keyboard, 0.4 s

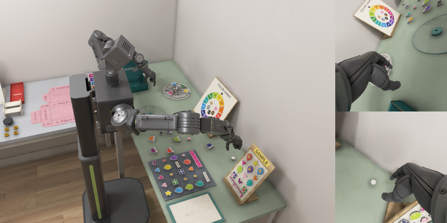R 402 1143 1099, 0 100 0, 97 0 26, 26, tips 13 12 104, 13 66 105, 5 36 63, -8 33 56, -18 33 50. L -66 1170 1714, 0 100 1, -95 0 32, 26, tips 13 -12 104, 13 -66 106, 5 -36 63, -8 -34 55, -18 -33 50. Base. Camera 1265, 3 64 77, 100 -5 0

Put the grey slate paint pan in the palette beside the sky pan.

L> a85 f31 s24 q13 x1
